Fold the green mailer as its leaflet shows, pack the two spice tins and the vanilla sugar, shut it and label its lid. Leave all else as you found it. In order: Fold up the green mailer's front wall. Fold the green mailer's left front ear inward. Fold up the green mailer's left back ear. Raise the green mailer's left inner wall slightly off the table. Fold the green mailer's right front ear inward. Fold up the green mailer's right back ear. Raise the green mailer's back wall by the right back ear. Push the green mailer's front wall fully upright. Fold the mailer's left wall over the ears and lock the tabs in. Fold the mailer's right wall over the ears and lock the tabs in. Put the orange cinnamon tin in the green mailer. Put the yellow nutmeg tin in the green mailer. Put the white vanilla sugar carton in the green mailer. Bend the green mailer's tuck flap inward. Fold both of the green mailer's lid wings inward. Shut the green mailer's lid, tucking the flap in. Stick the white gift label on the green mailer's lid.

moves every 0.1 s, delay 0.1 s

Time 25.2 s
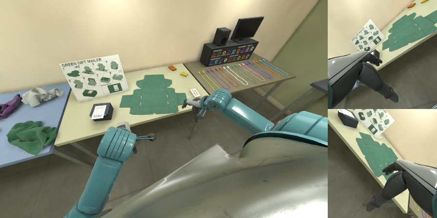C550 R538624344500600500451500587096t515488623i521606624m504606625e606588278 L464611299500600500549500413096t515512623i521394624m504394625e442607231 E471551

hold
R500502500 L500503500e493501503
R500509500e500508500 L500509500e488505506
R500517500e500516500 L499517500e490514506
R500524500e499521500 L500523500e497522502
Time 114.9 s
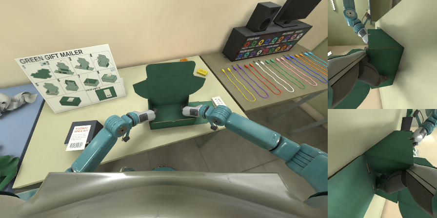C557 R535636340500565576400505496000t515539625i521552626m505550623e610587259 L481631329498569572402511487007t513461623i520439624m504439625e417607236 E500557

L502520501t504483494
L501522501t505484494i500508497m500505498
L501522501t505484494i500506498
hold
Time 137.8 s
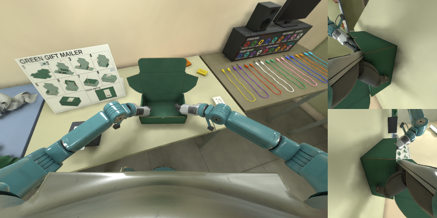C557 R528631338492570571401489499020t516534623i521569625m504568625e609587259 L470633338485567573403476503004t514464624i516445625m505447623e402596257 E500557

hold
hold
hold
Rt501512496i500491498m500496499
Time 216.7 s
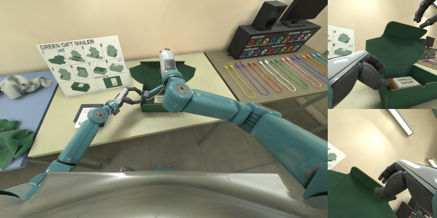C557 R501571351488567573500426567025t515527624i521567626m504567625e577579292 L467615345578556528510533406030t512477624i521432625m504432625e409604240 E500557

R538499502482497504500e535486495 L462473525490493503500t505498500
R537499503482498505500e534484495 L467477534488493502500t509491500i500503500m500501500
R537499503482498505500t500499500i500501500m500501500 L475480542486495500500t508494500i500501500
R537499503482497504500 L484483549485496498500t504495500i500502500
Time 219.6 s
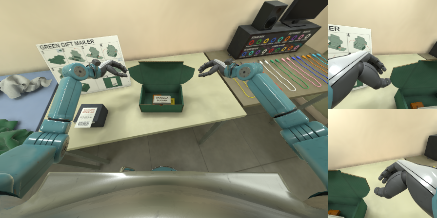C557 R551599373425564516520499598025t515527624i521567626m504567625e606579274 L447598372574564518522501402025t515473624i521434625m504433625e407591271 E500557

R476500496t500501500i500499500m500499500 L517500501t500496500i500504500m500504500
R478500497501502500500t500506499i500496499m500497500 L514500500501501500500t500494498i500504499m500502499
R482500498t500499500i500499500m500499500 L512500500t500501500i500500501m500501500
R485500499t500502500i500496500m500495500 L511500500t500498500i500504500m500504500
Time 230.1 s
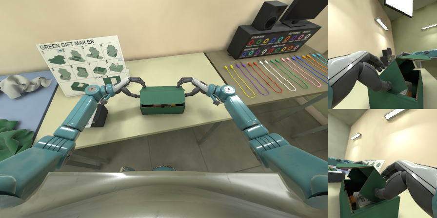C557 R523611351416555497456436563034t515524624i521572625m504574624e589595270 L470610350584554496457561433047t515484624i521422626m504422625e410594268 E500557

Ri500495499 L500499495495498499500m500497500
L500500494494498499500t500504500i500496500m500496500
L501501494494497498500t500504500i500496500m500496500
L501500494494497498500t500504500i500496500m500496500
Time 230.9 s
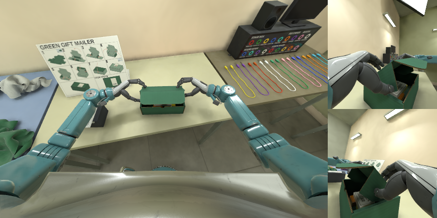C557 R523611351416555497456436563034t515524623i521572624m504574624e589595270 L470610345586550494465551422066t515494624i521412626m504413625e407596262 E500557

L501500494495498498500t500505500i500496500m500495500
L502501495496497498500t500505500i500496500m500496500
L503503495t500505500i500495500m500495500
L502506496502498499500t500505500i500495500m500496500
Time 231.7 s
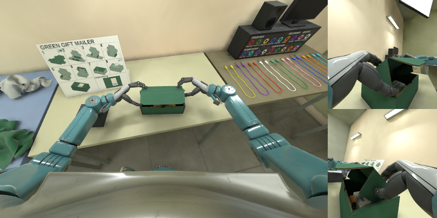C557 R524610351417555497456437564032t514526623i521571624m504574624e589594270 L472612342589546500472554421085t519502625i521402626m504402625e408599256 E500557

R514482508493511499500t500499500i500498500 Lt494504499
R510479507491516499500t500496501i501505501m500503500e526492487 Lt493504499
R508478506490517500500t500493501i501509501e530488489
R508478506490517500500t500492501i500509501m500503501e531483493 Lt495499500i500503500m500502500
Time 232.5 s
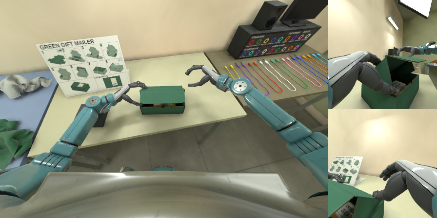C557 R533594357421559516486457589048t515516624i521578626m504579625e610582266 L472612342589546501472555421081t518498625i522403625m504401625e409600255 E500557

R488488496492510495500t501497501i500503500m500503500e491510500 L500503499t498504499m500501500
R476493490491507488500t501499500i500501500m500501500 Li499500500
R466496486491506484500t500497500i500504500m500503500 Lt497505499
R461497484491505483500t500499500i500501500m500501500
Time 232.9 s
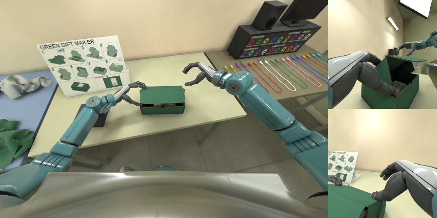C557 R526590354430569518494469595052t515513624i521580625m504581625e608583267 L472612342589546501472555422081t518497625i521402626m504400625e409600255 E500557

R458499481491504483500t500497500i500503500m500503500 Lt497506499
R457499480491504483500t500499500i500501500m500501500
R457499480491503482500t500496500i500503500m500503500
R457499480491503482500t500498500i500501500m500501500
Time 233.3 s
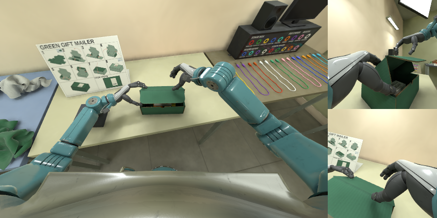C557 R510590345449585512494483598057t515511624i521583625m504583625e593586277 L472612342589546501472555421082t518498625i521402625m504400625e409600255 E500557

R457500480490503482500t500496500i500503500m500504500
R458501480490503483500m500503500e447481531
R471500486494502488500e465482521
R488500494i500501500e486490509
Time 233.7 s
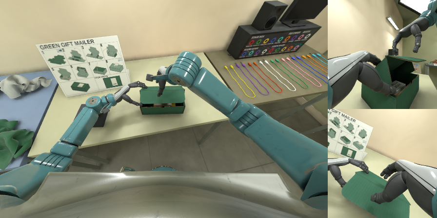C557 R493591337472596502496497600064t515507624i521586625m504587625e572581291 L472612342589546501472555421082t518498625i521402625m504400625e409600255 E500557

R499500499499500499500
Lt497506499
hold
hold
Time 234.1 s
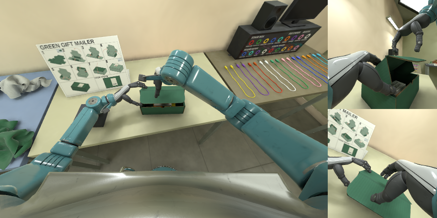C557 R492591336474597501496498600065t515507624i521586625m504587625e568579293 L472612342589546501472555421082t518498625i521402625m504400625e409600255 E500557

hold
R500501501
hold
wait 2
R499513499
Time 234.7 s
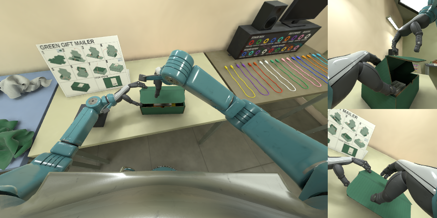C557 R492591336474597501496498600065t515507624i521586625m504587625e568579293 L472612342589546501472555421082t518498625i521402625m504400625e409600255 E500557

R499524499500501500500
R499527500503501500500
R499522502507500500500
R499519507509500501500
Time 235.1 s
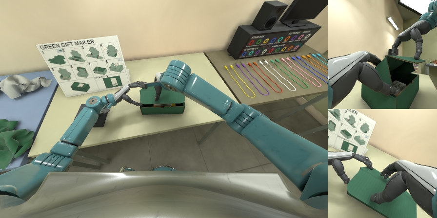C557 R492598336474597502497497600065t515507624i521586625m504587625e569583290 L472613342589546501472555421082t518498625i521403625m504400625e409600255 E500557

R500517510510500501500t500503500i500499500 Li501500500
R500514511510500500500t501508500i500496500m500498500 Lt497508499i501499500
R500510509510500500500t501509500m500497500 Lt496510498
R500507507509501500500i500497500 Lt496511498i500499500
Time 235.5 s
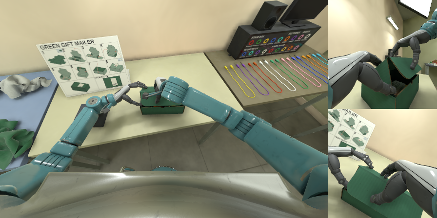C557 R491605340473595515496483599067t515505624i521585625m504588625e572586287 L472613342589546501472555421081t518498625i521403625m504401625e409600255 E500557

R500505505508501500500t500507500 Lt495512498
R500505504508500500500 Lt495513497
R500506502509500500500e506503495 Lt494514497
R501510499512500501500 Lt494514496
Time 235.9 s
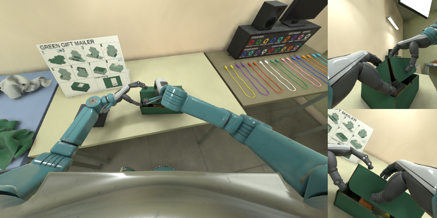C557 R491607342473593526497472596060t515509624i521582625m504585625e573588285 L472612343589546501472555421083t518499626i521402625m504401625e409600255 E500557

R501514496515500501500 Lt493515496
R501518494516500500500 Lt493515495
R500519493514501500500t500506500i500495500m500496500 Lt492516495
R500513496509501500500
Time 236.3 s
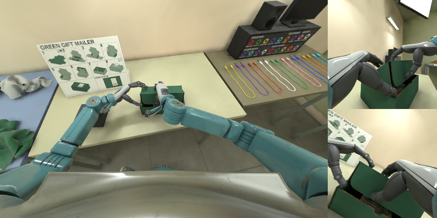C557 R491611341472586544497454589059t516510624i521583625m504586625e576593279 L472612343589546501472555421085t518501625i521402625m504401625e409600256 E500557

R500506499504500500500 Lt491516495
Lt491517495
hold
Lt490517494
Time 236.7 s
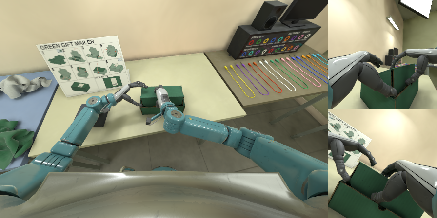C557 R491613340472581551497446584058t516510624i521582626m504585625e577595276 L472612343589545501473555421086t517503625i521402625m504401625e409600255 E500557

hold
R500501500496500500500i500497500 L494501499498501501500t496506498i500501500m500501500
R500499499490500500500 L486494499495501502500t498498500i500504500m500503500
R500498498486500499500t500503500i500498500m500498500 L477488498495500503500t498491501i500508501m500505500
R499498496485500499500t500499500i499500500m500499500e497492512 L471485498498498504500t500486501i500509501m500506500
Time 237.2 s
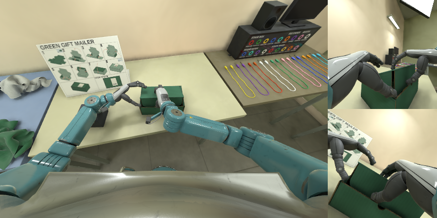C557 R491613339472584546497451587058t516511624i522582626m505585625e576594277 L470611342589546499472552419087t516504624i521403625m504403625e406599255 E500557

R499499495484500499500i500501500m500499500 L474488496501495507500t500502499i500498499m500499500
R499503495483500499500t500498500i500501500m500499500 L483492494503492512500i500495499
R499506496482500500500t500499500 L491494492504490515500t500508499
R500507498482500500500 L493494491504490516500
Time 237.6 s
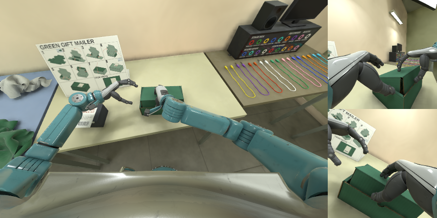C557 R491613337473593527496472596061t516510624i521582626m504589626e575591281 L460606341583556505472548417080t515500625i521406625m504405625e396593250 E500557

R500507499482499499500m500496500 L493494492504489516500i500499500
R500507500482500499500m500495500 L493494492504489515500
R500508500484500500500 L495493491504490515500
R500509501488500500500m500495500 L495494491504490515500
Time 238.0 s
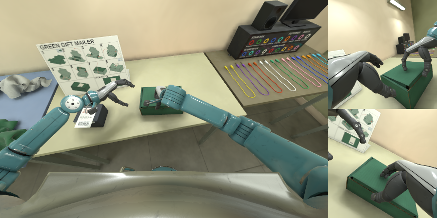C557 R491616335474597502496496600061t516509624i521583626m505588626e572589284 L456605338566572520474547416085t515503624i521404625m504404625e384583245 E500557

R500508501492500500500 L494494493504489516500
R500507499m499497500 L493495494503488516500
R500502499499500499500e502497502 L492495494504488516500
R502492500502499499500 L493496494504488516500
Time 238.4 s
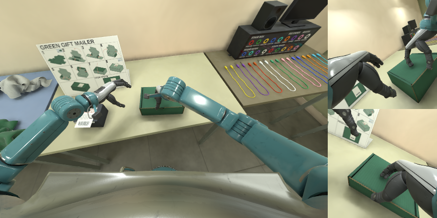C557 R491617336474596492496507600060t516509624i521583626m505585624e570588286 L453603335545583532476546414085t515503624i521404625m504404625e385587240 E500557

R506486504503494499500m499499501 L493495494504489516500
R511486510504488498500t500506500i500496500m500500501 L494495494504489516500
R514491512504483497500t500514499i499491499m500497500 L494496493504489516500
R515493513504482497500t499504500i500497500m500495500 L494496493503489516500
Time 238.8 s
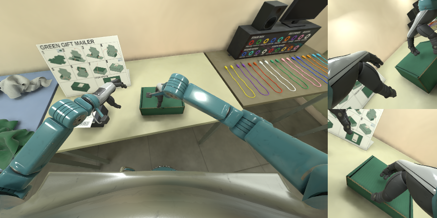C557 R494613337477597493487504599058t516510624i521582626m504584625e573585288 L449601332519588543480546413085t515503624i521404625m504404625e392594237 E500557

R516493513504482497500t499503500i500497500m500495500 L495497495503491513500
R516494512504482497500m500495500 L498498498
R516494512504482496500t500503500i500496500m500495500 L500500500500499502500
R516494512503482496500t500501500i500498500m500499500 L500500500
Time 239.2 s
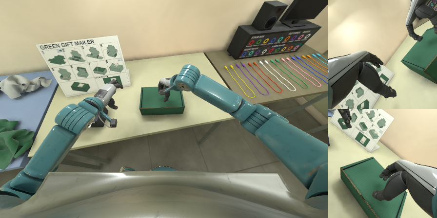C557 R500610343483598494462499592045t515517624i521576625m504578625e581580290 L447600330498588547483546413085t515503624i521404625m504404625e398598237 E500557

R516494512503481497500t501509499i500493499m500497499
R516494512504482497500t500501500i500498500m500497500
R516493512504482497500t500504500i500496500m500495500
R516494512504482496500t500502500i500497500m500496500
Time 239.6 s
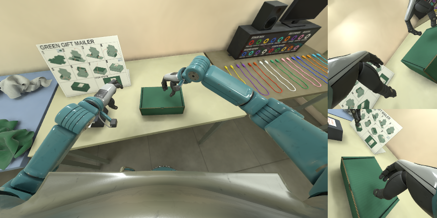C557 R507608348490599495439497579035t516523624i521571625m504574625e587574291 L447599330498588547483546413085t515503624i521404625m504404625e398598237 E500557

R516494512504481496500t500503500i500496500m500495500
R516494512504481497500t500503500i500496500m500495500
R516493512504482497500t500503500i500496500m500495500
R516493512504482496500t500503500i500496500m500495500
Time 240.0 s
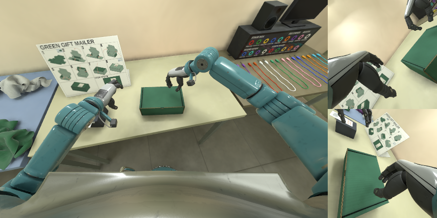C557 R514605353495600499420497560028t515525624i521567625m504568625e590569293 L447599330498588547483546413085t515503624i521404625m504404625e398598237 E500557

R513495509503486497500t500503500i500496500m500495500
Rt500504500m500497500
R502500501500498500500
R500500500500499500500t500504499i500497499m500498499
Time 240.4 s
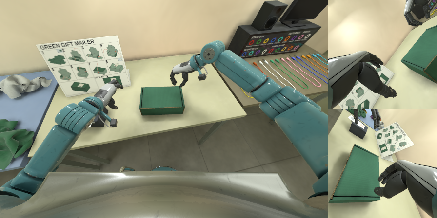C557 R519603356499600503410498544019t516528624i521562625m504563625e590566295 L447600330498588547483546413085t515503624i521404625m504404625e398598237 E500557

Rt500508498i500494498m500497499
Rt499499500i500501500m500501500
Rt500502500i500499500m500499500
Rt500505499i500497500m500498500 Lt500501500i499498500m500506500
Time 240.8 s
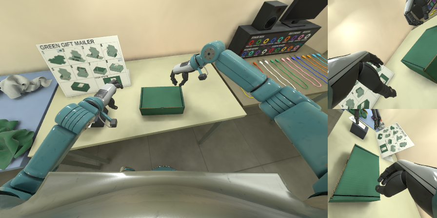C557 R519603356499600503410498543013t515533623i521560624m504561625e590566295 L447600330498588547483546413085t515503624i521404625m504404625e398598237 E500557

Rt501510497i500494498m500496499 Lt500504500i497495500m500526493
Rt501509497 Lt500507499i495493499m501547471
Rm500499499 Lt500507499i495494499m502543455
Lt500505499i497496499m502524463
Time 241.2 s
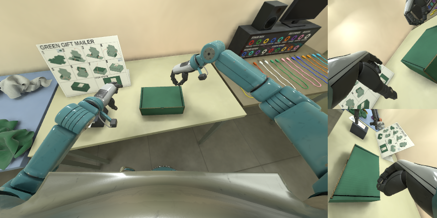C557 R519603356499600503410498543000t516542621i521555623m504558624e590566295 L447600330498588547483546413073t515508624i517397625m504443607e398598237 E500557

Rt500501500
Rt500501500 Lm500502493
Lm500500495
Rt499489504i500507503m500504502 L498501499501500500500t500498501i500502501
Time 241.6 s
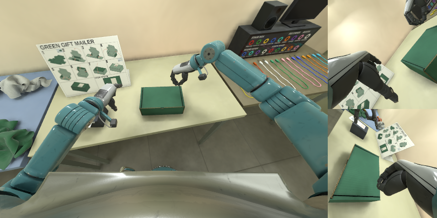C557 R519603356499600503410498543000t516542621i521555623m504558623e590566295 L447600330498588547483546413072t515512623i515394624m506457577e398598237 E500557

R498500498 L487506493504501497500t500496501i500504501
R497500496i500506502 L475510486507501495500t500498501i500502501
R498500497500500499500 L469510478508502493500t500497501i500503501
Rt500499500 L469508474509503493500t500491502i500507501m500500498
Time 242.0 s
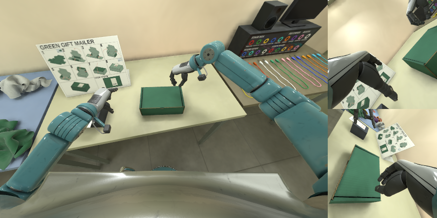C557 R518603355499600503410498543015t515532625i521562626m504562625e590566295 L440602327503585552484552416066t515509624i516400625m506456575e394595227 E500557

L471504471509503493500t500498500i499500500m500500499
R500500500 L473502469509502493500t500498500i500501500
L473503470508502493500t500489501i500510501m500500499
L471506472508502493500t500497500i500503500m500500501
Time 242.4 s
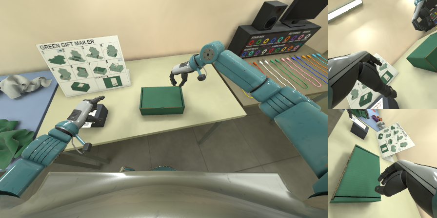C557 R519603356499600502410498543015t515532625i521562626m504562625e590566295 L429603315514577562487564424060t515504625i515403626m506456573e390583203 E500557

L471508474509502493500t500498499i500500499
L471508475509502493500t500501499i500498499
L471507475509502493500t500499499i500501499
L471507475509503493500t500496500i500503500
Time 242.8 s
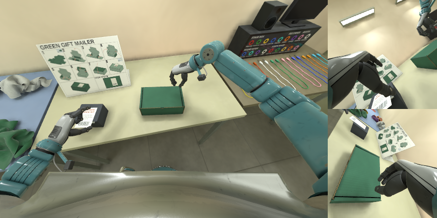C557 R519603356499600502410498543015t515532625i521562626m504562625e590566295 L416606304523567571492574433053t515499625i515407626m506456574e393574187 E500557

L471507474509503493500t500496500i500503500
L471507474509502493500t500495500i500504500
L471507475508502493500t500496500
L472507477508502493500t500496500i500503500
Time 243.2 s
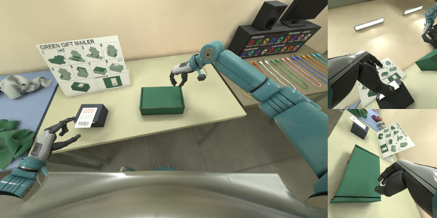C557 R519603356499600502410498543015t515532625i521562626m504562625e590566295 L404608293532555577498582443046t515494624i515411626m506456574e395570182 E500557

L477508481508503493500t500496500i500504500
L483510486508502494500t500496500i500507500
L489516496505501496500t500496500i500504500
L495522504t500497500i500504500
